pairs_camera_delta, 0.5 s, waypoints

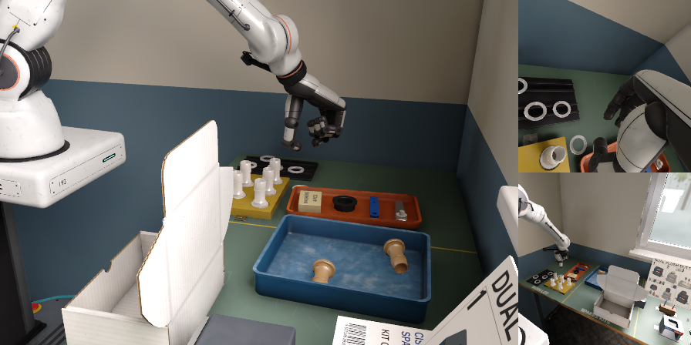R 117 -55 1183, -3 94 35, 82 -18 55, 22, tips 23 32 156, 25 90 156, 9 61 105, -14 57 94, -31 56 85. Base. Camera 478, 0 -93 -36

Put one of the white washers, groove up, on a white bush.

grip=-13 thumb thumb_x=+1 thumb_y=+8 thumb_z=-2 index index_x=+0 index_y=-6 index_z=-1 middle middle_x=+0 middle_y=+0 middle_z=+0 ring ring_x=+0 ring_y=+0 ring_z=+0 little little_x=+0 little_y=+0 little_z=+0
